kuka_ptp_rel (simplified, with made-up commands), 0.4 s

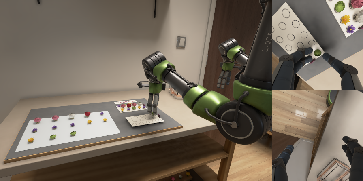R joints -5 16 106 -38 -103 -125, 559 -247 123, -1 0 -100, -42 91 0, 123, tips 0 -71 145, 12 70 146, -12 70 146. L joints 17 -3 116 32 -88 130, 469 278 48, 0 0 -100, 77 -64 0, 25, tips 0 21 145, 12 -21 147, -12 -20 146. Torso joints 627. Base. Camera -140 607 337, 90 -35 -28, -35 -94 4

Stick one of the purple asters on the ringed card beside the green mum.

R: PTP_REL {A1 0.02, A2 0.07, A3 -0.08, A4 0.01, A5 0.01, A6 -0.01}
R: GRIP(124.2)
L: PTP_REL {A1 3.19, A2 -1.71, A3 1.44, A4 1.30, A5 -1.38, A6 -2.58}
